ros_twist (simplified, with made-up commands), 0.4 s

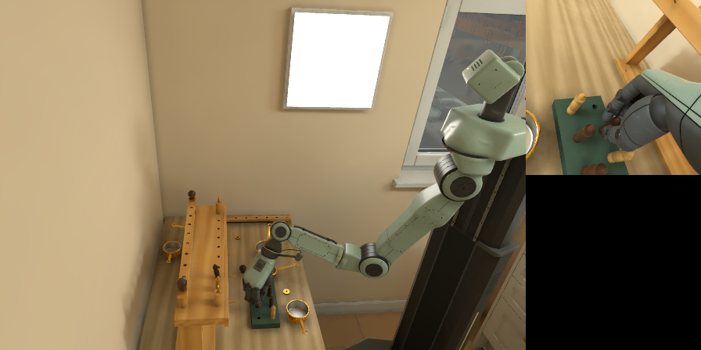R 589 -244 67, 0 0 -100, 91 40 0, 5, tips 20 44 148, 31 67 150, 8 68 150, -13 49 73. Base. Camera 1056 593 1147, -41 -76 -51, -89 45 5

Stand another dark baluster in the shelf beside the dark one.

twist: {linear: {x: 0.005, y: 0.000, z: 0.105}, angular: {x: -0.01, y: 0.00, z: 0.00}}
gripper: {position: 0.000}
thumb: {thumb_x: 0.000, thumb_y: -0.009, thumb_z: 0.003}
index: {index_x: -0.002, index_y: 0.003, index_z: 0.001}
middle: {middle_x: -0.001, middle_y: 0.000, middle_z: 0.000}
ring: {ring_x: 0.000, ring_y: 0.003, ring_z: -0.007}
cmd_vel: {linear: {x: 0.000, y: 0.000}, angular: {z: 0.000}}
